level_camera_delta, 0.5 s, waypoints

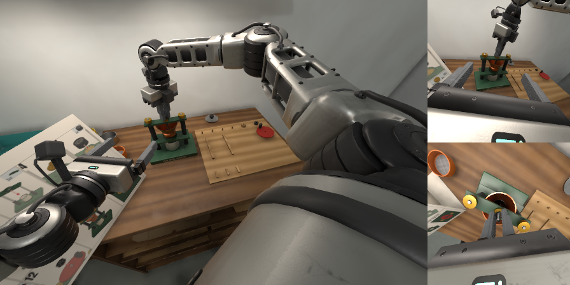R -185 312 471, -10 99 7, 56 0 83, 14. L -208 260 260, 10 17 98, 99 0 -10, 106. Base. Head -44 44. Camera 501, 0 69 72, 100 0 0

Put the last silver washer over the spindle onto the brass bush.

R497502502497500496486 L500500500 B500500500
